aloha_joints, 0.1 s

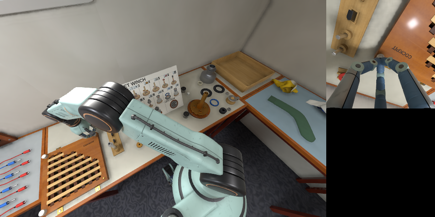R joints -43 53 64 -6 58 -45, 455 440 57, 0 0 -100, -2 100 0, 0, tips 0 -8 147, 6 3 148, -6 3 148. Torso joints 275. Base. Camera 35 177 692, 48 -27 -83, -48 -88 0
[-0.748, 0.924, 1.113, -0.113, 1.007, -0.783, 0.00, 0.000, -0.008, 0.147, 0.006, 0.003, 0.148, -0.006, 0.003, 0.148, 0.275, 0.000, 0.000, 0.000]

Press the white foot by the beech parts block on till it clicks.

[-0.748, 0.923, 1.115, -0.114, 1.008, -0.783, 0.09, 0.000, -0.018, 0.146, 0.015, 0.009, 0.147, -0.015, 0.009, 0.146, 0.275, 0.000, 0.000, 0.000]
